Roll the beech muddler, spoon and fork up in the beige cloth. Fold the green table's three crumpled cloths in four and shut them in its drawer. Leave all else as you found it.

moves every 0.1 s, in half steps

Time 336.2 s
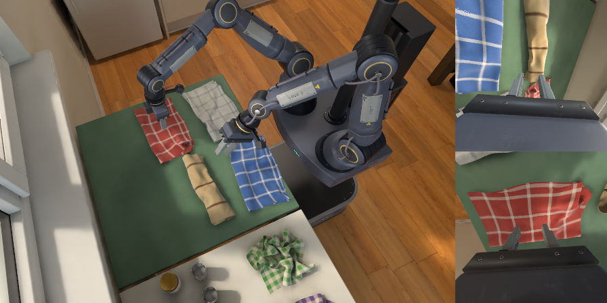C562 R433757424494600496544500410046e494679476 L490742382447582478424443468030e586650394

R502522501501500498500
R504530502503502497500
R504536500504502495500
R504532500
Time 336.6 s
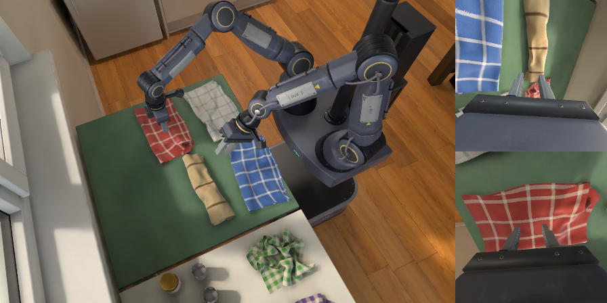C562 R433764424497600499543500410046e492682474 L490742382447582478424443468030e586650394

R504526502501500498500
R504518502501500498500
R502510501
hold
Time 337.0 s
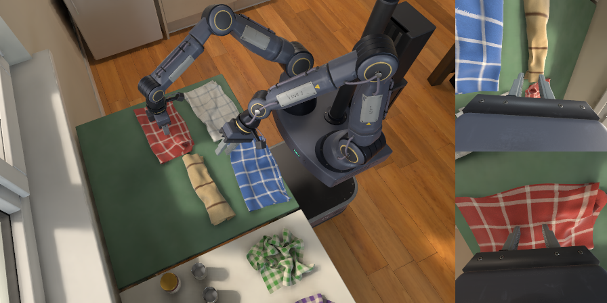C562 R433769425498600499543500410046e490684474 L490742382447582478424443468030e586650394

hold
R503498499
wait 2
R503502499
R503504499
R502506501
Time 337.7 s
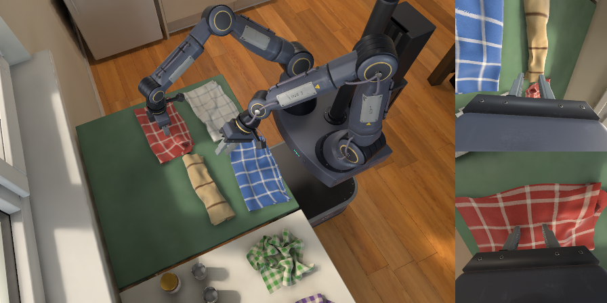C562 R434770424498600499543500410046e490684474 L490742382447582478424443468030e586650394

R502506501
R502508501
R502508501501500498495
L502500501
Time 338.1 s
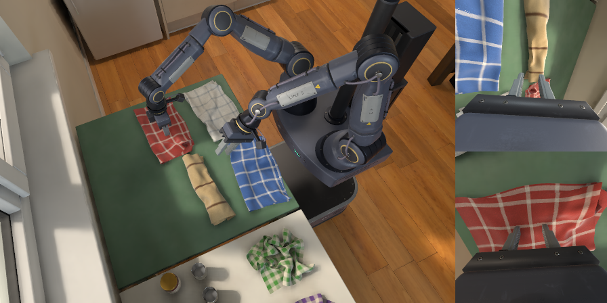C562 R434770424498600499543500410046e490685473 L491742382447582478424443468030e586650394

R502506501
hold
hold
R503504499
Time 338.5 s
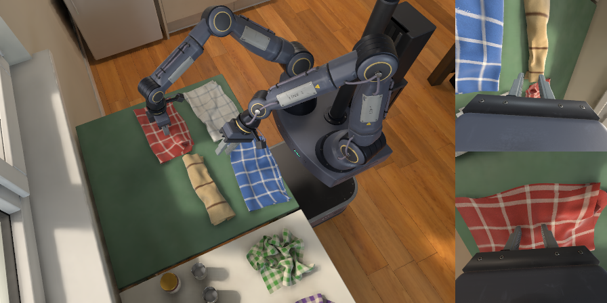C562 R433770425499600499543500410042e490685473 L491742382447582478424443468030e586650394

R503504499500500500495
hold
R502504501500500500495
hold
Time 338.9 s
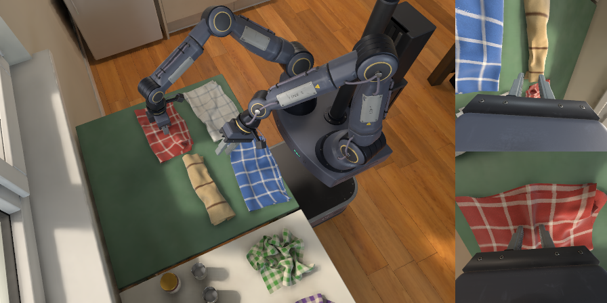C562 R433770424499600499543500410033e490685473 L491742382447582478424443468030e586650394

R502506501500500500496
hold
R502504501500500500495
hold
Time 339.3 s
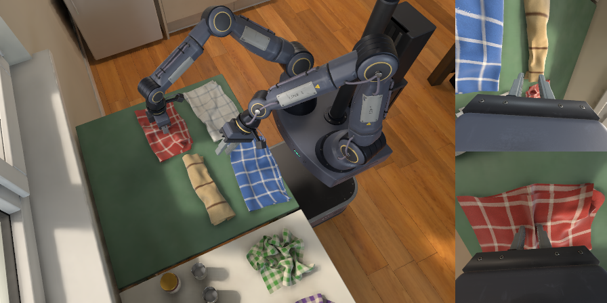C562 R433770424499600499543500410025e490685473 L491742382447582478424443468030e586650394

R504504502500500500495
hold
R502506501500500500496
hold
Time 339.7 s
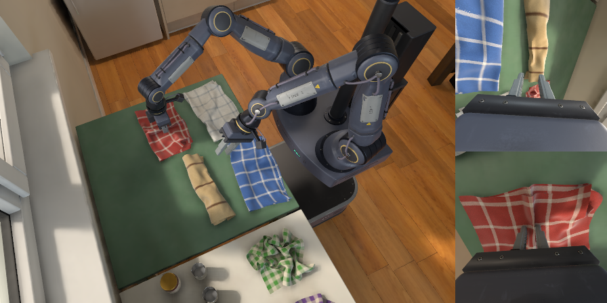C562 R433770424499600499543500410017e490685473 L491742382447582478424443468030e586650394

R502504501500500500494
hold
R504506500500500500496
hold
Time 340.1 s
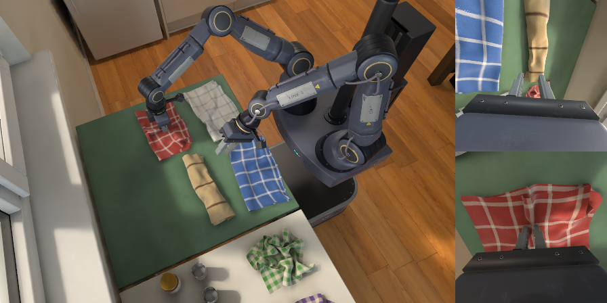C562 R433770425498600499543500410012e490685473 L491742382447582478424443468030e586650394

R503506499500500500494
R503504499500500500494
hold
hold
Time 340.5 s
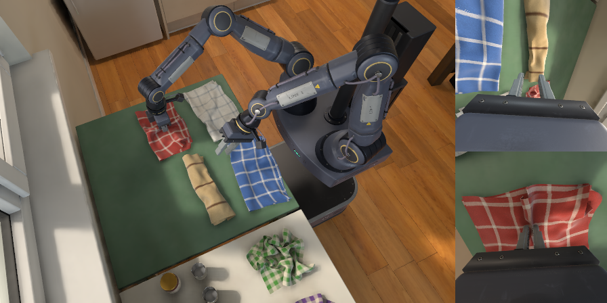C562 R433770425498600499543500410009e490684473 L491742382447582478424443468030e586650394

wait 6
R503502499
R504496500
R504486500
R503474499501500498500
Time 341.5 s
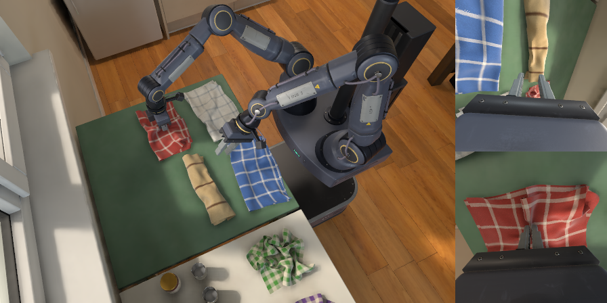C562 R434768425499600500543500410004e491684473 L490742382447582478424443468030e586650394

R503462499
R503452499
R503450499501500498500
R503448499
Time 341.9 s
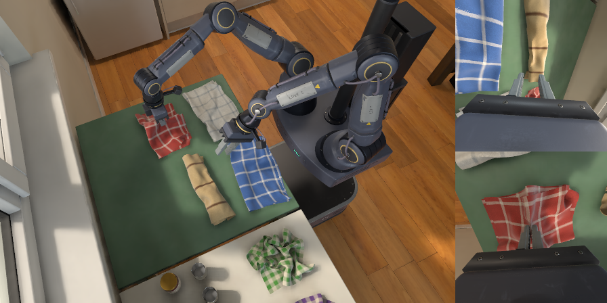C562 R434759424500600500543500410004e492681473 L491742382447582478424443468030e586650394

R504450500
R506446502
R506448502
R506448500
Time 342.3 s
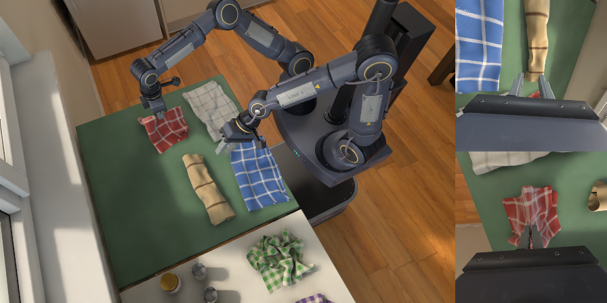C562 R434749425500600500543500410004e495678473 L491742382447582478424443468030e586650394

R508450501
R510448502
R511452505
R511452505
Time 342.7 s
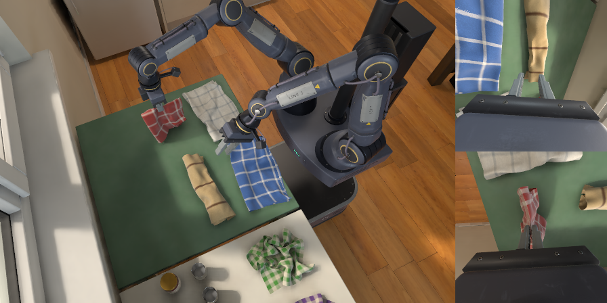C562 R436737426500600500543500410004e498675473 L491742382447582478424443468030e586650394

R517454505
R521456506
R521462506
R519470506
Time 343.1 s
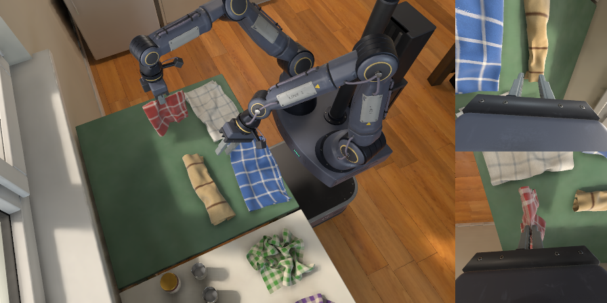C562 R440728427500600500543500410004e501671475 L491742382447582478424443468030e586650394

R514480503
R509488504
R506494502
hold
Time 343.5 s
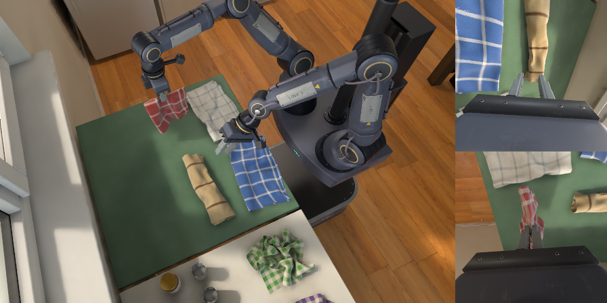C562 R441726428500600500543500410004e503670476 L491742382447582478424443468030e586650394

hold
hold
hold
hold
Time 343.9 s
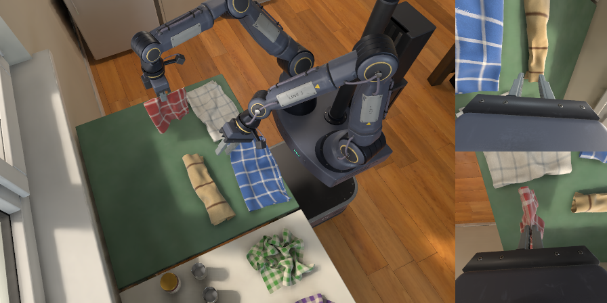C562 R441726428500600500543500410004e503670476 L491742382447582478424443468030e586650394

hold
hold
hold
hold
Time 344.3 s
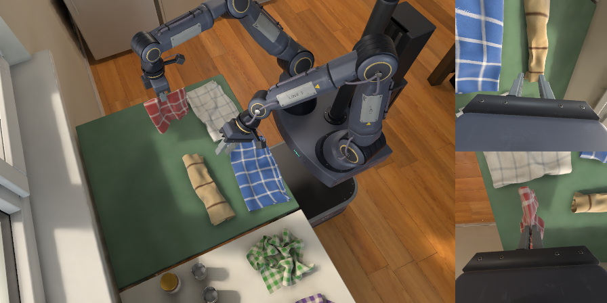C562 R441726428500600500543500410004e503670476 L491742382447582478424443468030e586650394

hold
hold
B497499500
B489498499
B477496499
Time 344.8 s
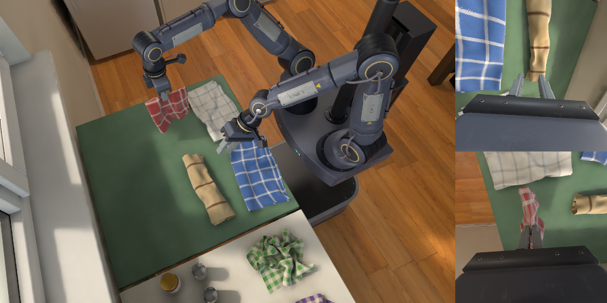C562 R442727429501600500543500410004e504670477 L492742383448582478424443468030e588650395

L507496503499500502500 B466494498
B456491497
B447490496
L500498500 B441489497
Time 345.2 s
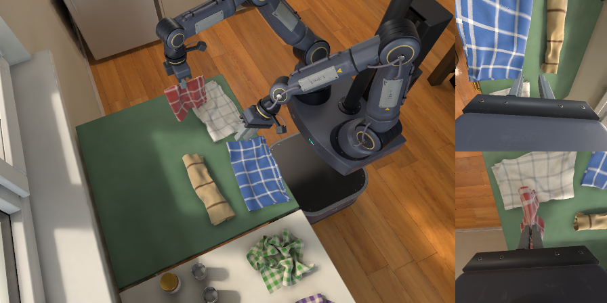C562 R457726441500600500542500409004e520669489 L507742395447582478424443469030e603650406

B437488496
B437488496
B435488496
B441489496
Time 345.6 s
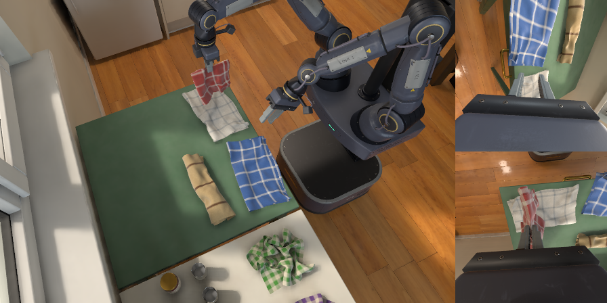C562 R482726461500600500541500409004e542670505 L531742414447582479424442470030e624650422

B444489496
B454491497
B463493498
B474495499
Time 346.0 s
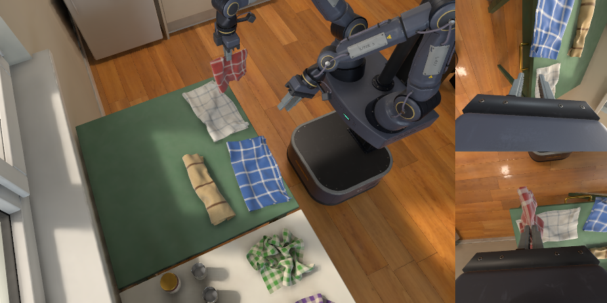C562 R498726473500600500541500409004e560670518 L546742426446582479424442470030e641650434

B485497499
hold
hold
hold
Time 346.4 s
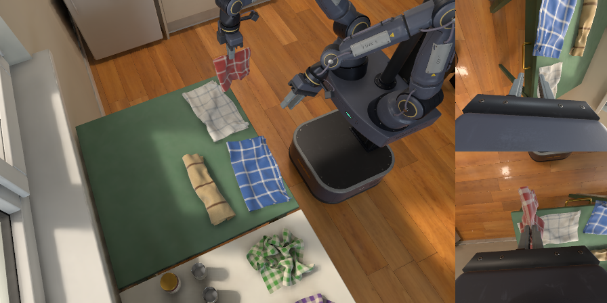C562 R499727475500600500540500409004e563670521 L548742427447582479424443470030e644650436

hold
hold
hold
hold
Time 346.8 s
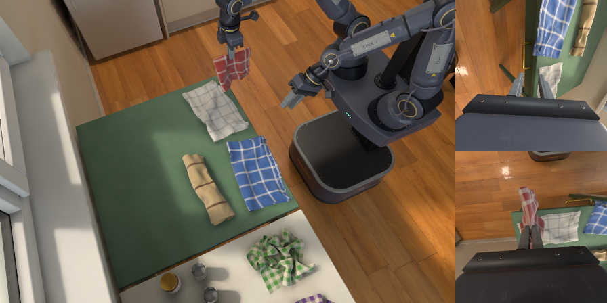C562 R500726475500600500540500409004e563670521 L548742427446582479424442470030e644650436

hold
hold
hold
hold
L502504501
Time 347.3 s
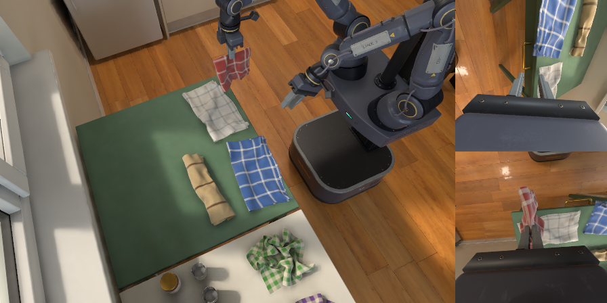C562 R500726475500600500540500409004e563670521 L548742427446582479424442470030e644650436

L500510500499500502500
L499522502499498504500
L496532505498496506500
L493542506497496507500
